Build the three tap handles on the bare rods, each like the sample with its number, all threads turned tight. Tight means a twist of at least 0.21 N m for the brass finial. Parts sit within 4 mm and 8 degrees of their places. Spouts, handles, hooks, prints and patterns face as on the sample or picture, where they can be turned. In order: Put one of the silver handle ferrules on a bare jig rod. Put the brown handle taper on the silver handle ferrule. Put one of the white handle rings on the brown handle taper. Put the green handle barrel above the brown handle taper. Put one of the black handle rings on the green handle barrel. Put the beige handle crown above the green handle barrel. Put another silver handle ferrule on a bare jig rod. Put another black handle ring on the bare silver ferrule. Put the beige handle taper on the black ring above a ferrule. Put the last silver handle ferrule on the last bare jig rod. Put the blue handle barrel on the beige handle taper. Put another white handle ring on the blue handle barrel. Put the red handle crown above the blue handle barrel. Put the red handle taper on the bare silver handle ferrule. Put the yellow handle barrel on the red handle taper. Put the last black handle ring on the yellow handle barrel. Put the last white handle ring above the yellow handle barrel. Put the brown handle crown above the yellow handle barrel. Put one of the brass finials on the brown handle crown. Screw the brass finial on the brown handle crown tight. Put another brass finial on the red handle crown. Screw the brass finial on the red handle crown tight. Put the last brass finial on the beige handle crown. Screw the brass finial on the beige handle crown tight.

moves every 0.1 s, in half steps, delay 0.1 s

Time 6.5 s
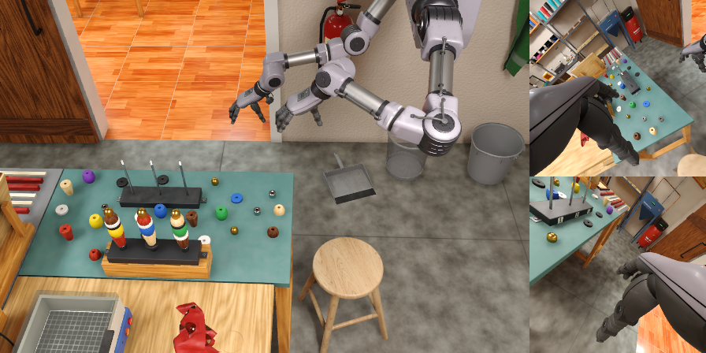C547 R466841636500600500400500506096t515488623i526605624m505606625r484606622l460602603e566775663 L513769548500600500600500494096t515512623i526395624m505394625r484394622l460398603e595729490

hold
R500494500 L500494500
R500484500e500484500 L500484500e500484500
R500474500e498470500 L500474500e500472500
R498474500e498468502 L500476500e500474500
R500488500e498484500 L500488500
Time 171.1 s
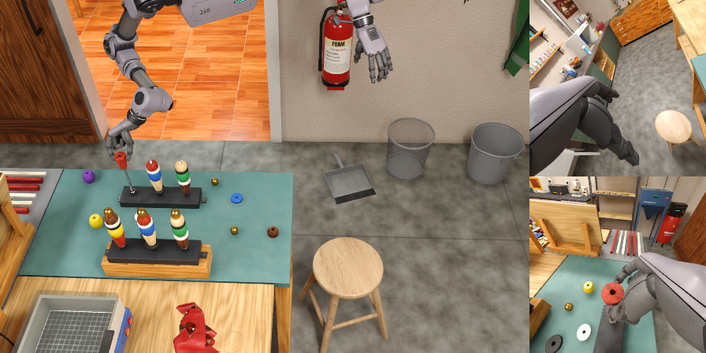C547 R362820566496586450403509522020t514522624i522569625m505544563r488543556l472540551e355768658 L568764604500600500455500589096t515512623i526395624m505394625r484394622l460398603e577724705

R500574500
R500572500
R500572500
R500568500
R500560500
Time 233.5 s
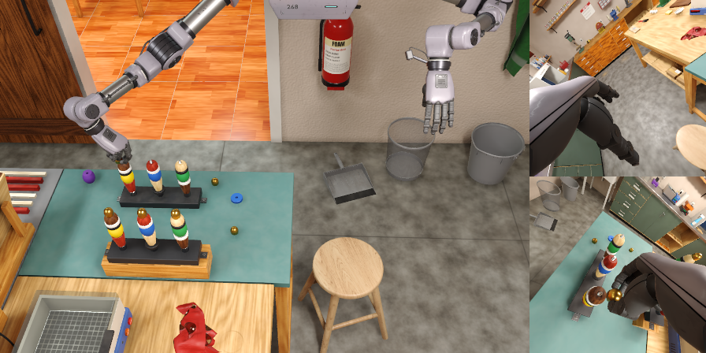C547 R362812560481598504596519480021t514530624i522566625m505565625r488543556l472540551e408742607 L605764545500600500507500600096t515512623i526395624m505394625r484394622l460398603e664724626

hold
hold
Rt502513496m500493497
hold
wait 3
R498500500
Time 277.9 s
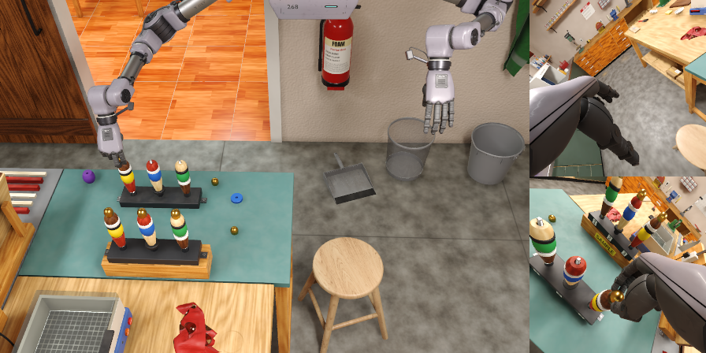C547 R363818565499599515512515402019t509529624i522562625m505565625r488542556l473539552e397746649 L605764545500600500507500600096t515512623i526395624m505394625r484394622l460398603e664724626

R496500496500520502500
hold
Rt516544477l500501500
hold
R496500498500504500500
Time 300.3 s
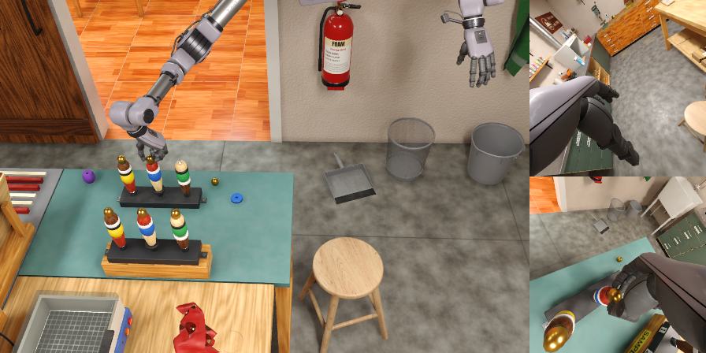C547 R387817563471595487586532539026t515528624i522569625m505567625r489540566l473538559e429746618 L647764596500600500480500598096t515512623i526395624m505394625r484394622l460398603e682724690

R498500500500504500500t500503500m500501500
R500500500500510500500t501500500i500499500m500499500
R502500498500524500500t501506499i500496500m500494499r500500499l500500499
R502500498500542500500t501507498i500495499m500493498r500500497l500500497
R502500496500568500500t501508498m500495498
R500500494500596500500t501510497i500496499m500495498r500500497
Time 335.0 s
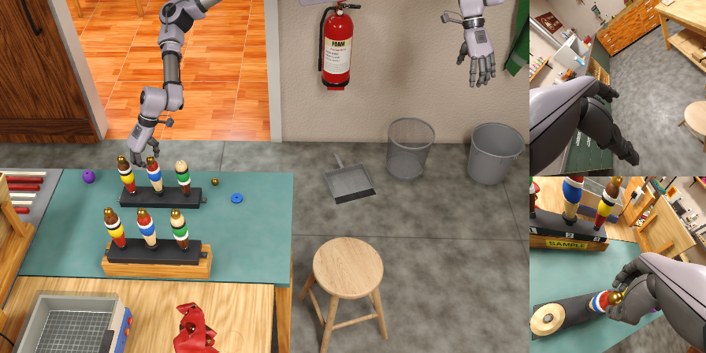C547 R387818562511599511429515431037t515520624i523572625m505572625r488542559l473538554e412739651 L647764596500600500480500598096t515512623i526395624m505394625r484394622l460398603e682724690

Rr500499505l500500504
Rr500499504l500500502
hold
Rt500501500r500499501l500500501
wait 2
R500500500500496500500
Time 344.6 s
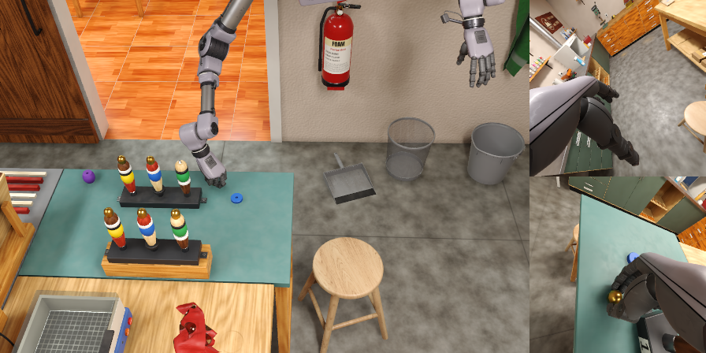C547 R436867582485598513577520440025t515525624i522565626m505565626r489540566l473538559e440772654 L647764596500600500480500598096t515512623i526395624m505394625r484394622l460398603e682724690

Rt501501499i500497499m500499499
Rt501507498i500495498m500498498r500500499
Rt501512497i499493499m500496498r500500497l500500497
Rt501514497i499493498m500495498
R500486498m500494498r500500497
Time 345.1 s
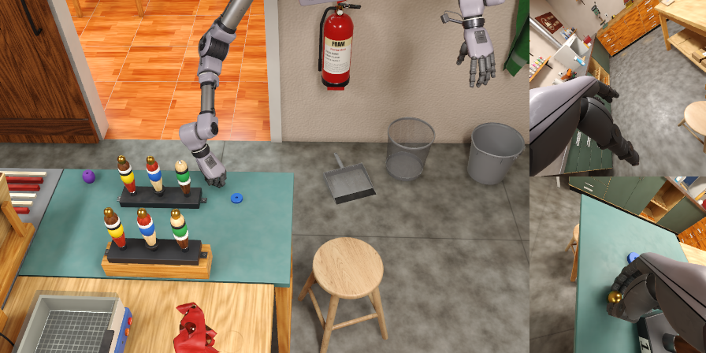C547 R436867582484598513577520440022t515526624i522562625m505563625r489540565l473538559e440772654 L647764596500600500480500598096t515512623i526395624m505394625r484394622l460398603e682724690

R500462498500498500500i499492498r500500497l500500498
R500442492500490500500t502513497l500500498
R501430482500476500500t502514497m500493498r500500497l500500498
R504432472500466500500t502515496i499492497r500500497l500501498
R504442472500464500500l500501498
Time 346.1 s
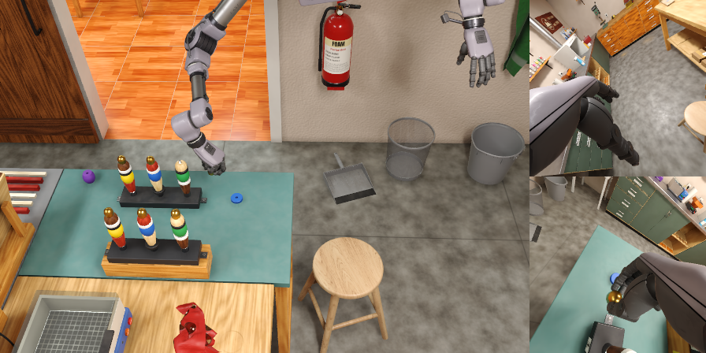C547 R436841572481598504595520477021t515527624i522562626m505563626r488541557l473539552e430762648 L647764596500600500480500598096t515512623i526395624m505394625r484394622l460398603e682724690

R482420465500466500500
R468420468500466500500r500501499l500501499
R454430471500466500500
R446446475500464500500
R443460477502464500500
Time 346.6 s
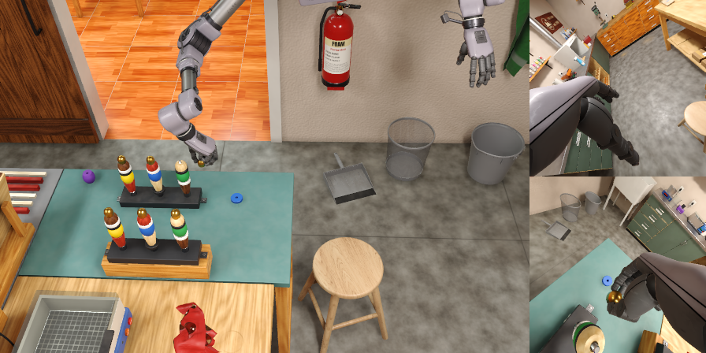C547 R429821563480598498598520509021t515527624i522562625m505563626r488542556l472540551e426755636 L647764596500600500480500598096t515512623i526395624m505394625r484394622l460398603e682724690

R443470481502468500500
R451478485500472500500
R463486490500478502500
R478492493500486502500
R488496497500492500500
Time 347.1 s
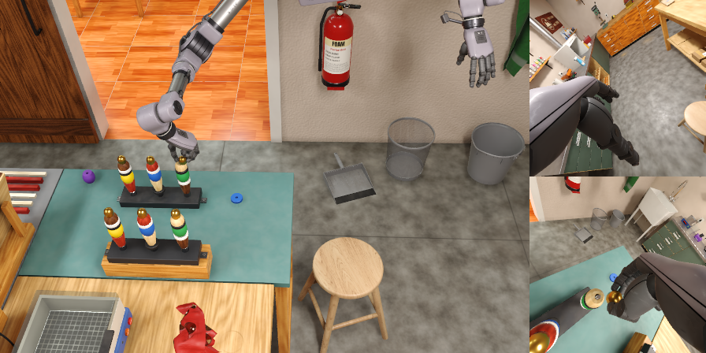C547 R416813558482598493591519537021t514527624i522562625m505563626r488543555l472540551e430752624 L647764596500600500480500598096t515512623i526395624m505394625r484394622l460398603e682724690

R494498498
hold
hold
hold
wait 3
R495502512500500502500
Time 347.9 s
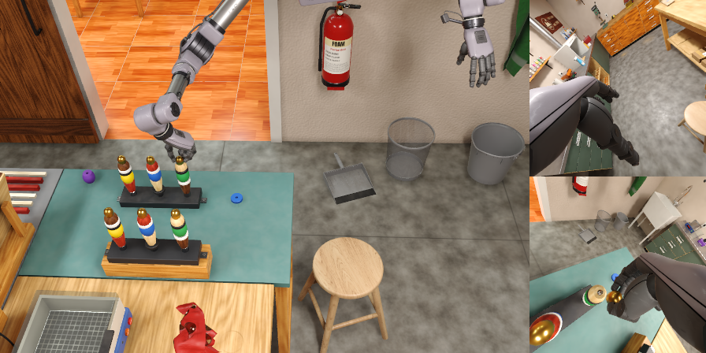C547 R414812557482598492590519540021t514527624i522562625m505563626r488543555l472540551e431751622 L647764596500600500480500598096t515512623i526395624m505394625r484394622l460398603e682724690

R491504525
R492506527
R495506518
R497508510
R498508504500498500500
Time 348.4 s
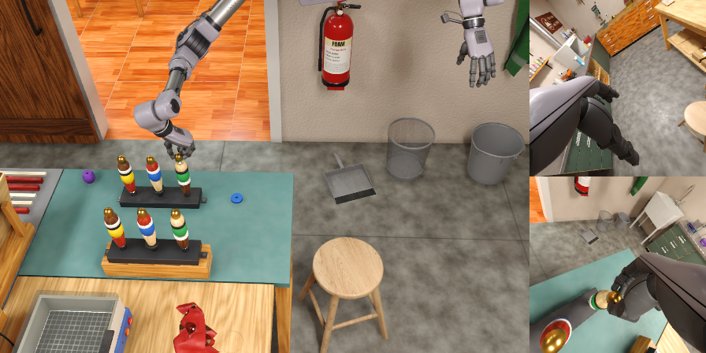C547 R412814563481598492589520540021t514527624i522562625m505563626r488543555l472540551e427750627 L647764596500600500480500598096t515512623i526395624m505394625r484394622l460398603e682724690

R500506500500490500500
R500504500500478500500
R500504500500470500500
R498504502500466500500
R498504502500464500500
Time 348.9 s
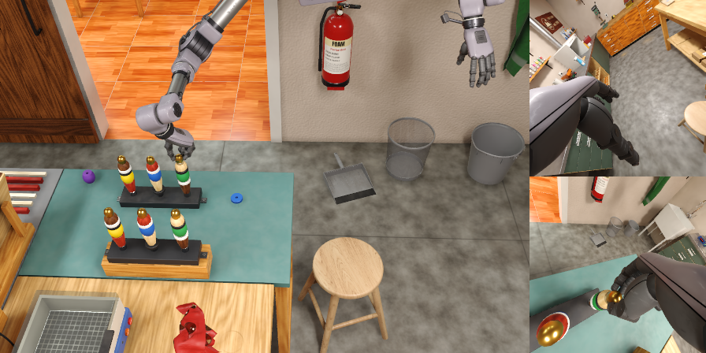C547 R412815563483598489581520555021t514527624i522562625m505563626r488543555l472540551e429752626 L647764596500600500480500598096t515512623i526395624m505394625r484394622l460398603e682724690

R498506500502464502500
R498504500502468502500
R498502500500474500500
R498502500500484500500
R498504500
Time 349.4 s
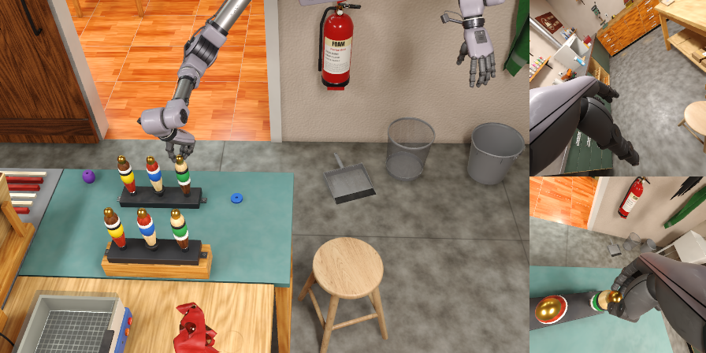C547 R412817563487598485562520576021t514527624i522562625m505563626r488543555l472540551e434755623 L647764596500600500480500598096t515512623i526395624m505394625r484394622l460398603e682724690

hold
R498502500
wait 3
R500502500500522500500t502520494i499490497m500490496
R502502498500548502500t502521494i499489497
R502502496498578502500m500490495
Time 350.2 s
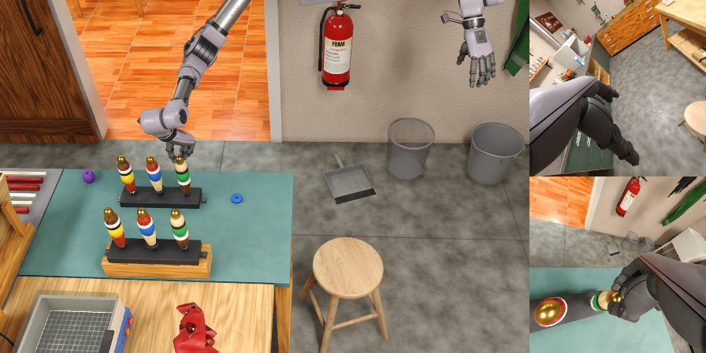C547 R412817563486598487569520570020t514527624i522562625m505563626r488543555l472540551e434755623 L647764596500600500480500598096t515512623i526395624m505394625r484394622l460398603e682724690

R504502494498600500500m500489495
R502502494498610500500
R502500492498614500500
R500500492498612500500
R498500492498610500500
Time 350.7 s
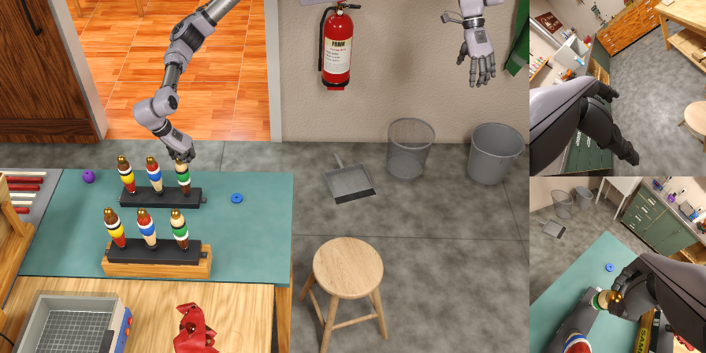C547 R413817562479598504597521486020t514528624i522562626m505564625r488543555l472540551e422748634 L647764596500600500480500598096t515512623i526395624m505394625r484394622l460398603e682724690

R496500492498608500500
R496500492498606500500
R494500492498598500500
R494500494496594502500
R494500494498590502500
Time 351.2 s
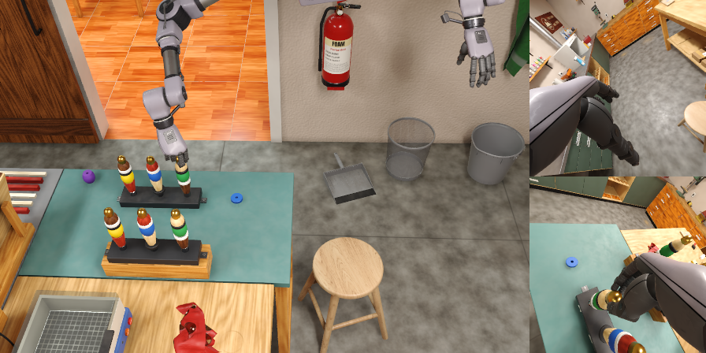C547 R413817561491598519543521412020t515527624i522562626m505563625r488543555l472540551e411734647 L647764596500600500480500598096t515512623i526395624m505394625r484394622l460398603e682724690

R494500496498590500500
R492500496498592500500
R492500498498602502500
R492500500500608502500
R490500501498610502500
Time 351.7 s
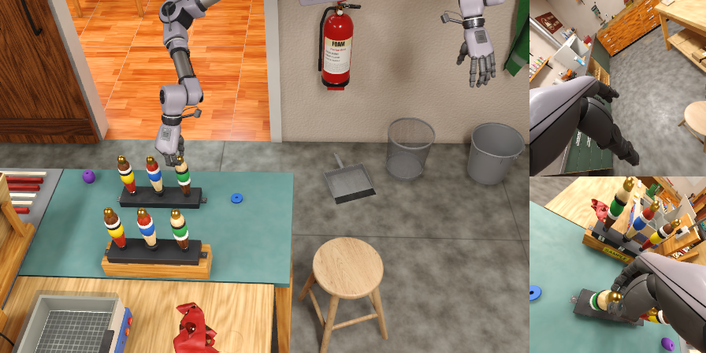C547 R412817561508598518458520411020t515527624i522561626m505562625r488543555l472540551e412738653 L647764596500600500480500598096t515512623i526395624m505394625r484394622l460398603e682724690

R492500502498608502500
R492500504500610500500t502522493m500492497
R492500504500610500500
R494500506502608502500
R496500506502608500500
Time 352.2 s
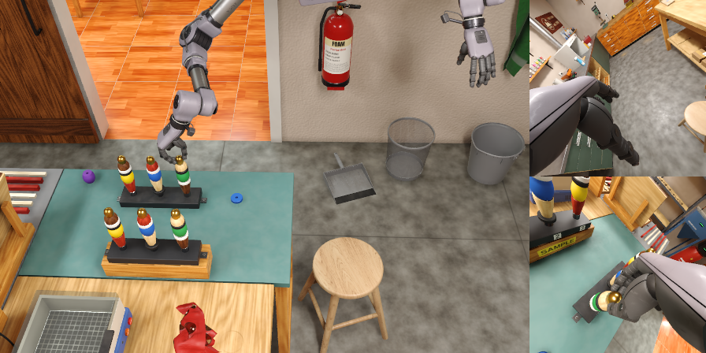C547 R411817561520598501402520490020t514526624i522560626m505562625r488543555l472540551e426758648 L647764596500600500480500598096t515512623i526395624m505394625r484394622l460398603e682724690

R498500506500610500500
R500500506500606502500
R502500506502588500500t504523493i499491497
R500500504502562500500
R500500502502534500500
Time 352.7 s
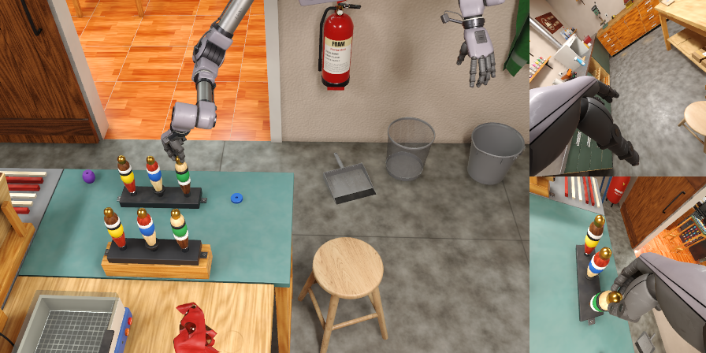C547 R411817562513598486432519570020t513526624i522561626m505562625r488543555l472540551e438765633 L647764596500600500480500598096t515512623i526395624m505394625r484394622l460398603e682724690

hold
hold
R500500500500496498500t504517495i499493497m500493497
R500502500498492498500t501506499i500498499m500498499
R498502500498482500500t500499500i500501500m500501500
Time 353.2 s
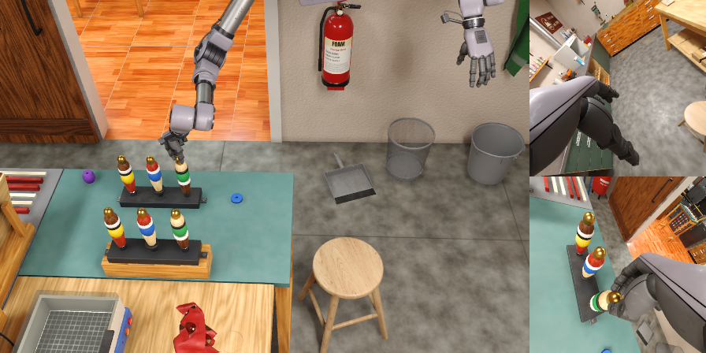C547 R411817562512598485438519576020t514526624i522561625m505563625r488543555l472540551e439764630 L647764596500600500480500598096t515512623i526395624m505394625r484394622l460398603e682724690

R498500498500468500500
R498500498500448498500t499499500m500501500
R500500496498428498500i500501500m500501500
R500502496498410498500t499498500i500503500m500503500
R500502496500400496500t500495500i501508500m500507500r500499503l500499502
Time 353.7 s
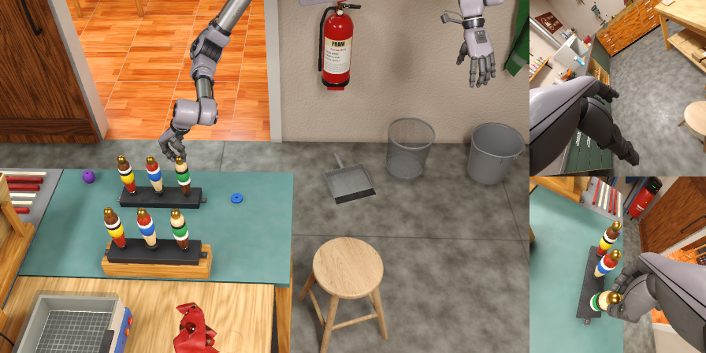C547 R411817562519598492410521539025t513524625i522563626m505564625r488543555l472540551e435764637 L647764596500600500480500598096t515512623i526395624m505394625r484394622l460398603e682724690

R502500496500394496500t501495500i501508500r500498506l501498505
R504498496500390496500t502497500r500497507l501497506
R504500496502394496500t501501500r500498506l500498506
R504500494502394496500t501503500r500500505
R506500496502392496500l500500503
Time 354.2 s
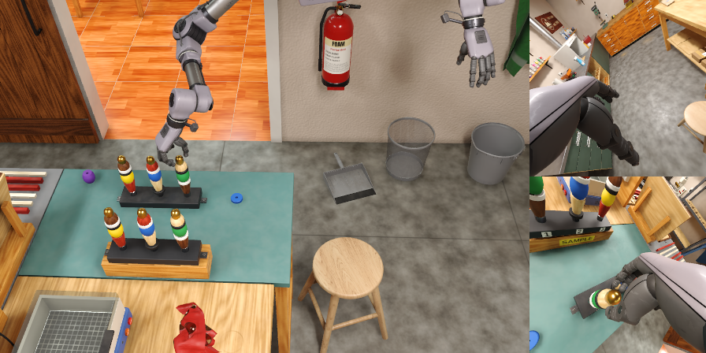C547 R411817561519597514419524446036t515520625i523571626m505571625r489539563l473537557e421753650 L647764596500600500480500598096t515512623i526395624m505394625r484394622l460398603e682724690

R506498498502392496500
R506498498504394496500t500501500r500500501
R506500498504394498500
R506500500502396498500
R504498500502394498500
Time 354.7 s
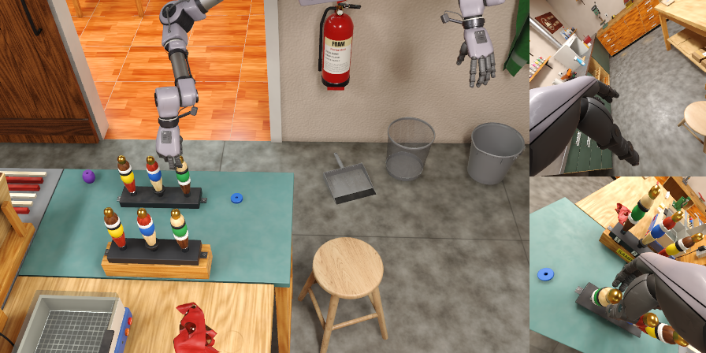C547 R412817562498596528502528404034t515522625i523571626m505571625r489540566l473537560e413739650 L647764596500600500480500598096t515512623i526395624m505394625r484394622l460398603e682724690

R502498502504394500500
R504500504504394502500
R504500506502392502500
R502500504502392502500
R502500506502392502500
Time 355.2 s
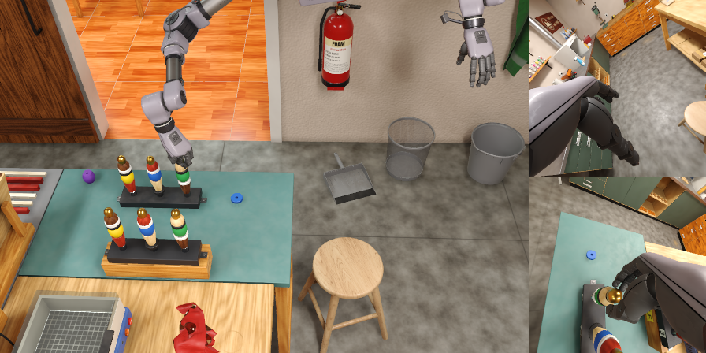C547 R412817562474595515582530451034t515522625i523571626m505571625r489540566l473537560e416743642 L647764596500600500480500598096t515512623i526395624m505394625r484394622l460398603e682724690

R500500506502394504500
R496500506502392504500
R496500506502390502500
R494500506502392502500
R492502504502396502500
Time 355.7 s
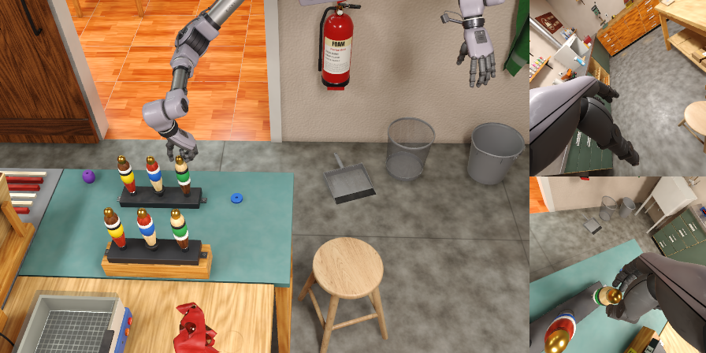C547 R412817562472595485584532543034t515523625i523571626m505571625r489540566l473537560e425752633 L647764596500600500480500598096t515512623i526395624m505394625r484394622l460398603e682724690

R494502502502412502500
R496500502502436502500
R496498502500464502500
hold
hold
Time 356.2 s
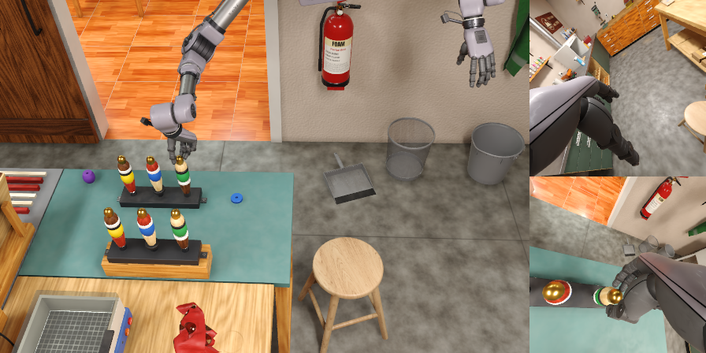C547 R412817562485595472544532584034t515523625i523571626m505571625r489540566l473537560e430756630 L647764596500600500480500598096t515512623i526395624m505394625r484394622l460398603e682724690

hold
R500500500500498500500t500502500i500497500m500498500
R500500500500496500500t500505500i499494500m500495500
Rt500505500i499494500m500495500
Rt500505500i499494500m500495500
Rt500505500i500498500m500500499
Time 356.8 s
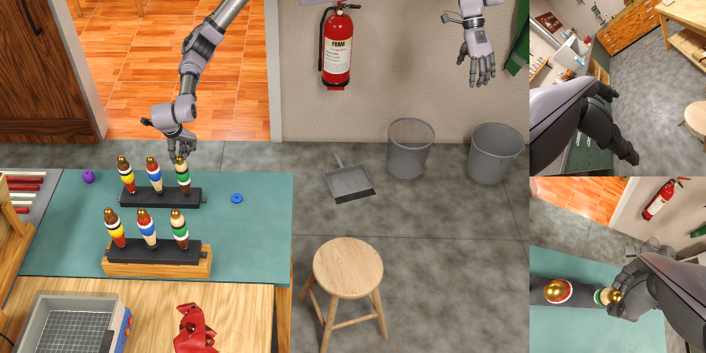C547 R412817562485595472543532585026t515526625i522567626m505568626r489540566l473537560e431756630 L647764596500600500480500598096t515512623i526395624m505394625r484394622l460398603e682724690

Rt500501499i500497499m500499499
R500500498500504500500t501509498i499494498m500495498r500500499l500500499
R500500500500514500500t502515495i499489497m500490497r500500497l500500497
R502500498500532500500i499491497m500491497
R504500498500554500500i499491498r500500497
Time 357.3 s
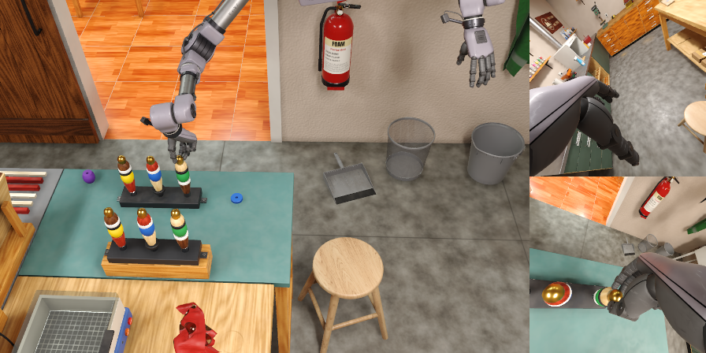C547 R412817563483595473549532581022t515529624i522565626m505566625r489540564l473537558e430756630 L647764596500600500480500598096t515512623i526395624m505394625r484394622l460398603e682724690

R506500496500580500500r500500497l500500498
R506500494498600500500t501516495i499490497m500491497l500500498
R506500492498610500500r500500497l500500498
R506500492498612500500t501517495r500501497l500500498
R503500490498612500500t502520494i499489497m500490497l500501498
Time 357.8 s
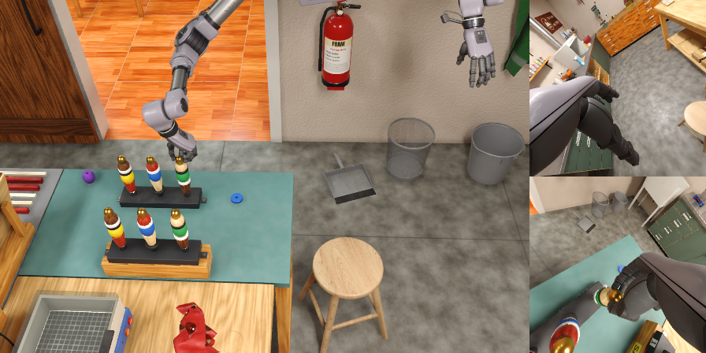C547 R413817563468595495593532517021t515529624i522564625m505566625r489540560l473537555e425752633 L647764596500600500480500598096t515512623i526395624m505394625r484394622l460398603e682724690

R501500490498612500500t502521493r500501497l500501498
R499500488498612500500r500501498l500501498
R497500490498612500500
R493500490498612502500
R491500490498610502500r500501499l500501499
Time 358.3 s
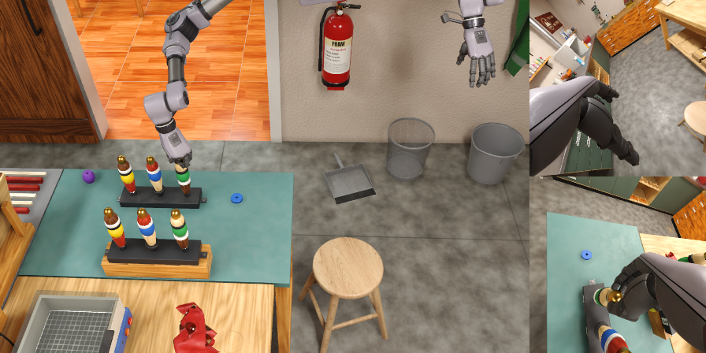C547 R413817562480595525560532427021t515528624i522564625m505565625r488542557l473539552e417744643 L647764596500600500480500598096t515512623i526395624m505394625r484394622l460398603e682724690

R492500492498614502500
R490500495498614502500
R488500497498614502500
R488500499500614502500
R488500501500614502500
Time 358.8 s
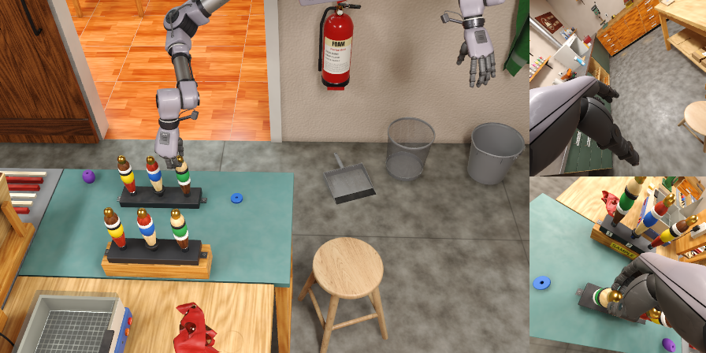C547 R412817561512595529465532412021t515527624i522563625m505564625r488543556l472539551e415744649 L647764596500600500480500598096t515512623i526395624m505394625r484394622l460398603e682724690

R488500503500612502500
R488500505500614502500
R490500507500614502500
R492498508502612502500
R495498510502614500500
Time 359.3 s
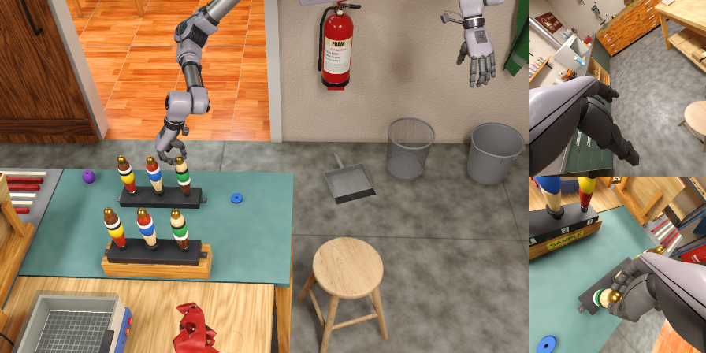C547 R411817561531595504406531487021t514527624i522562625m505564625r488543556l472539551e423754647 L647764596500600500480500598096t515512623i526395624m505394625r484394622l460398603e682724690

R497500510502612500500
R499500510502612502500t504523493i499492497l500501500
R500500508502590502500
R500500506502566500500
R500500504502534500500
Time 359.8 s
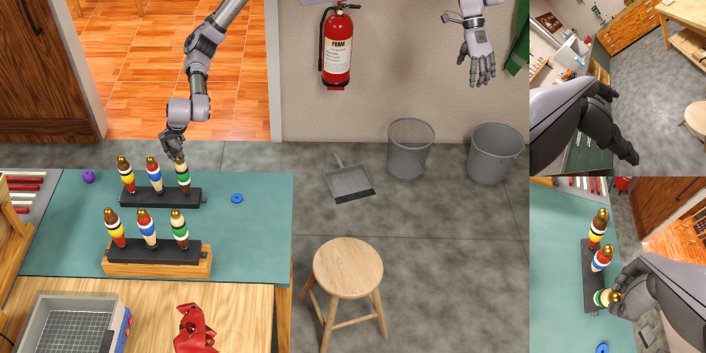C547 R411817562521595477434531568021t513528624i522563625m505565625r488543556l472540551e431760638 L647764596500600500480500598096t515512623i526395624m505394625r484394622l460398603e682724690

hold
R498500502502502500500
hold
Rt504517495i499493498m500493497
R498500502500496500500t501506499i500498499m500498499
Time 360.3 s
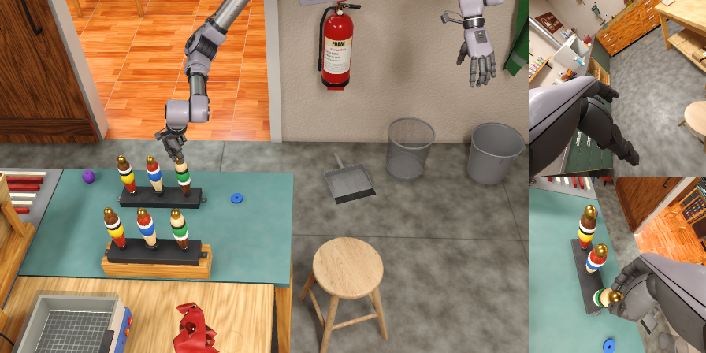C547 R411817562519595475441531574021t514528624i522563625m505565625r488543556l472540551e432761636 L647764596500600500480500598096t515512623i526395624m505394625r484394622l460398603e682724690

R498500502500492500500t500499500i500501500m500501500
R498500502502482500500
R498500500502470500500i500501500m500501500
R498500498500448500500t500500499i500501500m500502500
R498500496500428500500t499498500i500503500m500504500
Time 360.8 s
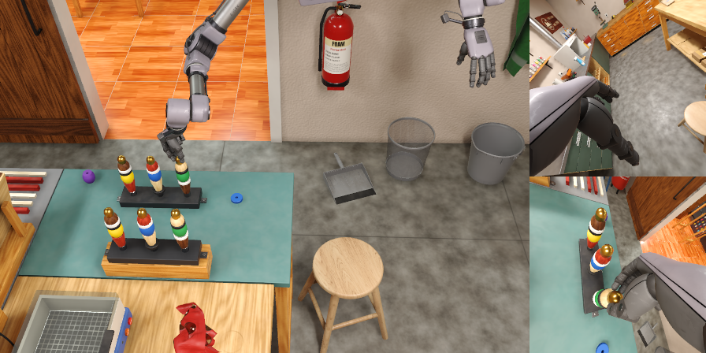C547 R411817562523595480428531562025t514525624i522564625m505566625r488543556l472540551e431760637 L647764596500600500480500598096t515512623i526395624m505394625r484394622l460398603e682724690

R500500496500410500500t500496500i501506500m500505500r500499503l500499502
R502500494500398500500r500499505l500499504
R502500494500394500500t501499500r500499505l500499504
R504500494500394498500r500499506l500499505
R506500494500390498500t501501500r500499505l500499504
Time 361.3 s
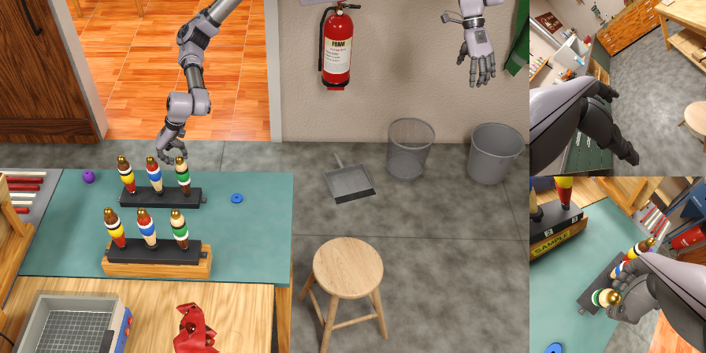C547 R411817561530595506407531482034t514522624i523570625m505571625r488542560l473539555e425756645 L647764596500600500480500598096t515512623i526395624m505394625r484394622l460398603e682724690

R506500494500392500500r500499504
R508500496500394500500r500499503l500499502
R508500498500392498500
R506498498500392498500
R506500500500392498500
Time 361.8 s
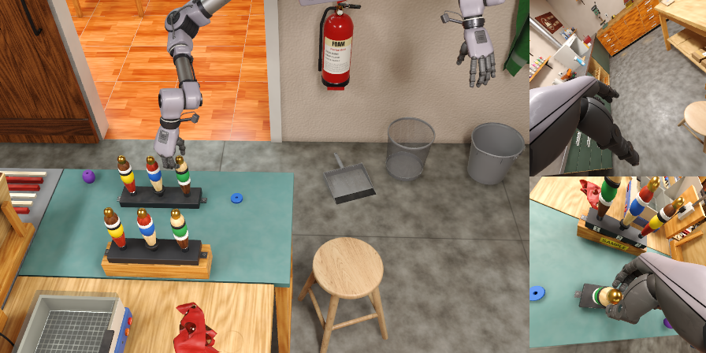C547 R412817561511595530466532412033t515522624i523570625m505571625r489540566l473538559e416745649 L647764596500600500480500598096t515512623i526395624m505394625r484394622l460398603e682724690

R506500500500394498500
R506498502500392500500
R504498504500390500500
R504500506500392500500
R504500506500394498500
